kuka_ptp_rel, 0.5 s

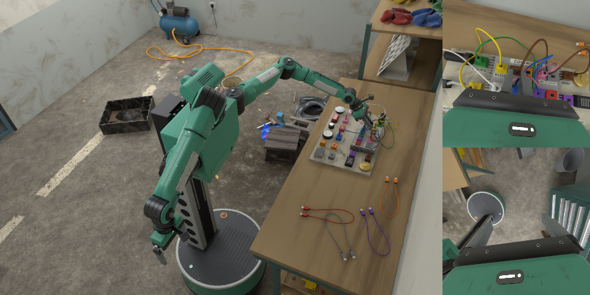R joints 153 -10 103 123 32 64 89, 261 -537 420, 0 0 -100, 0 -100 0, 110. L joints 87 76 -111 71 106 -28 -12, 660 691 110, 64 0 -76, 1 -100 1, 15. Torso joints 682. Base. Camera 832 -966 1471, -43 59 -68, 87 49 -12

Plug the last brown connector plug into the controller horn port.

R: PTP_REL {A1 -0.06, A2 0.04, A3 0.05, A4 -0.06, A5 0.03, A6 0.01, A7 0.05}
L: PTP_REL {A1 -1.26, A2 -3.00, A3 0.50, A4 -2.54, A5 0.42, A6 0.49, A7 0.57}
L: GRIP(0.0)
